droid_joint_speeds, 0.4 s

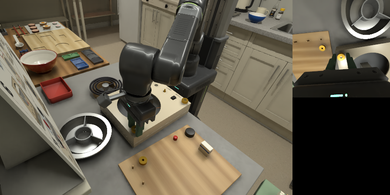R joints -30 48 60 0 72 36, 625 249 935, 0 0 -100, -10 -99 0, 31. Torso joints 415. Base. Camera 841 507 1345, -53 -55 -65, -76 65 8

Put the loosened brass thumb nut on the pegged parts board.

[0.01, -0.01, 0.00, 0.01, -0.01, 2.14, 0.72, 0.000, 0.000, 0.000, 0.000]
